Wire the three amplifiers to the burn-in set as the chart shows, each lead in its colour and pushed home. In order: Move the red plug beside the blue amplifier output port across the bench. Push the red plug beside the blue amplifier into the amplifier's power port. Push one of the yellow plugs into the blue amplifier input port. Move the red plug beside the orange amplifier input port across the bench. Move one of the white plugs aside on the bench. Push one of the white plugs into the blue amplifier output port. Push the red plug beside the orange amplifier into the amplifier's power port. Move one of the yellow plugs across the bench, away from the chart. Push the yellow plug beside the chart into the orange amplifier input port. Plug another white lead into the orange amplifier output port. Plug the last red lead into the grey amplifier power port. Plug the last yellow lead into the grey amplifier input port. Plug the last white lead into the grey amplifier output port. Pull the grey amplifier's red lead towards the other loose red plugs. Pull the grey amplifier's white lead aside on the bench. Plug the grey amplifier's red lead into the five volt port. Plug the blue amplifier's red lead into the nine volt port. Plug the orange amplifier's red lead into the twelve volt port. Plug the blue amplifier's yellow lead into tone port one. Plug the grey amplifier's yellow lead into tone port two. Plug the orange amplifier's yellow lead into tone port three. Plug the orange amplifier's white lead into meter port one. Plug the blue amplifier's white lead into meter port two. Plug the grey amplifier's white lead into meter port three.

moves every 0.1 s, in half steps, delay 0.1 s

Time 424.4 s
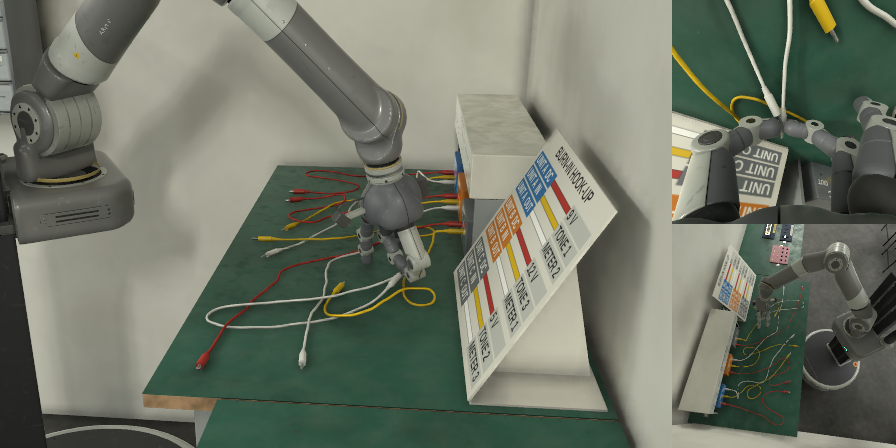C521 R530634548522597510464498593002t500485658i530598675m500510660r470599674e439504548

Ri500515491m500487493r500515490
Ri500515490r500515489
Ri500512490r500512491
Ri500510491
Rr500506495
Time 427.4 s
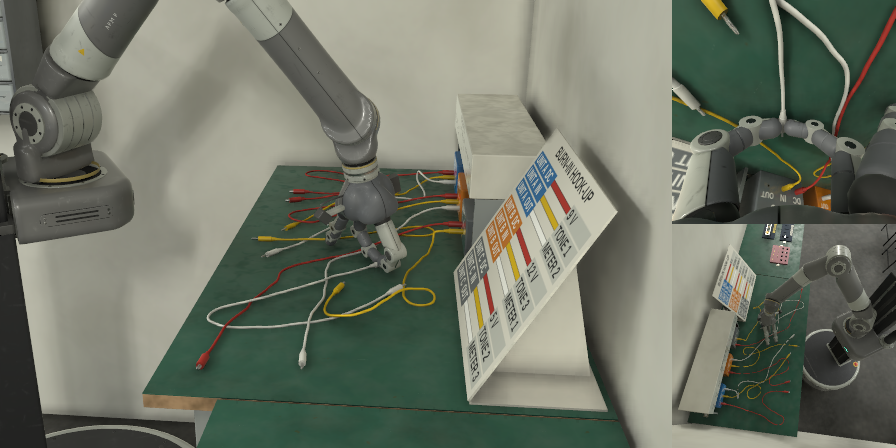C521 R521640570520597513452498588002t500485658i530626656m500510660r470626656e439501555

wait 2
Rt500506497m500491495
Rt500502499m500497499
Rt500499500m500501500
Rt500497500m500502500
Rt500496500m500504500
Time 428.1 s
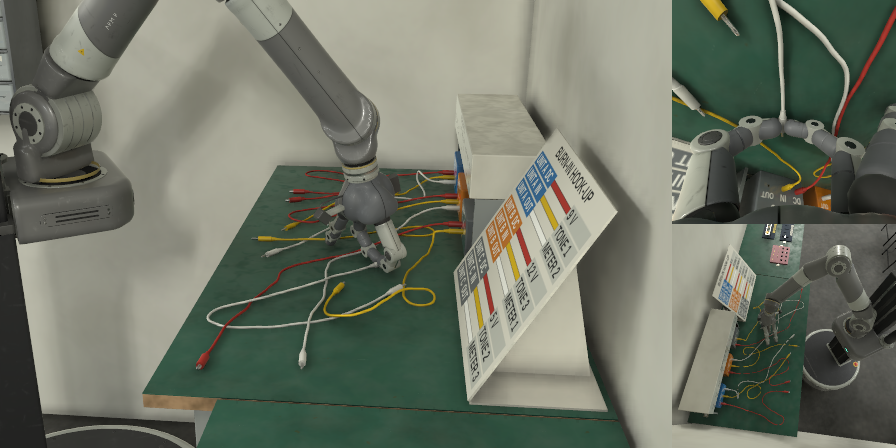C521 R521640570520597513452498588003t500485658i530626656m500511660r470626656e439501555

Rt500495500m500506500
Rt500494500i500499501m500506500
Rt500494500r500499501
hold
Rt500497501i500499501m500501500
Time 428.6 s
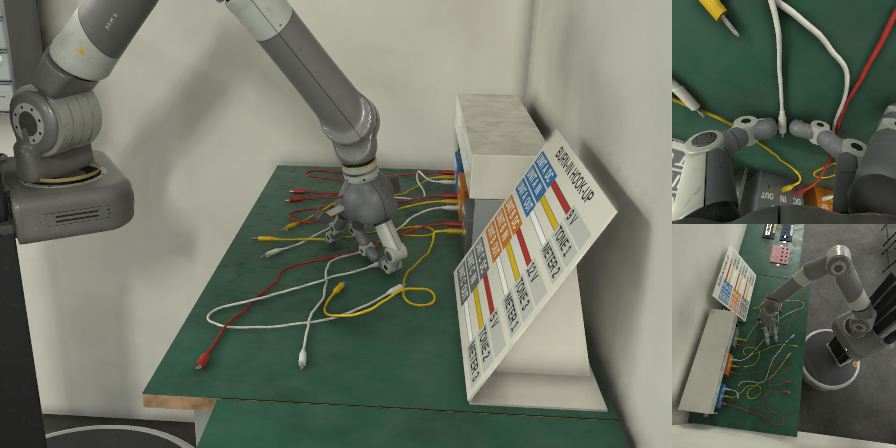C521 R520640570520597513452498588015t500479657i530626656m500517660r470626656e439501555

R502500501t500499501
R511498506t500501501
R522494511
R528480516t500503500
R524468515502498497500e497494510
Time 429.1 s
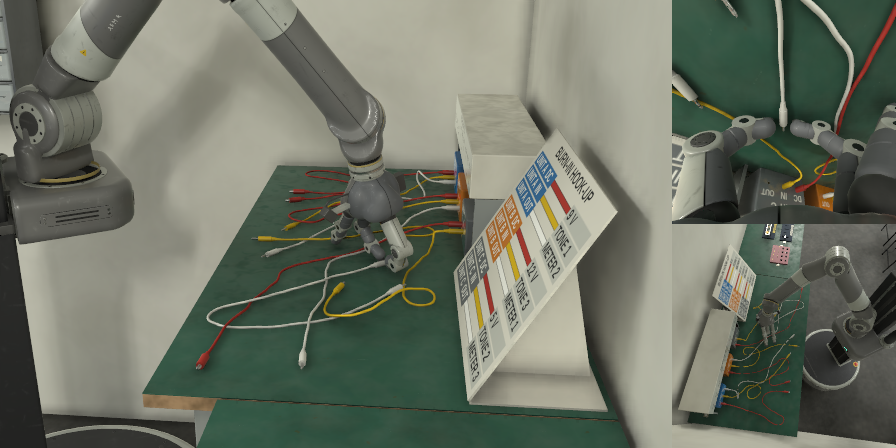C521 R524639572520597513452498588017t500477658i530625657m500518660r470625657e440502556

R499468502512500491500e472484484
R473474482519502484500e449480452
R462484474520502480500e442486434
R464496478516500482500e448498426
R475502486511500488500
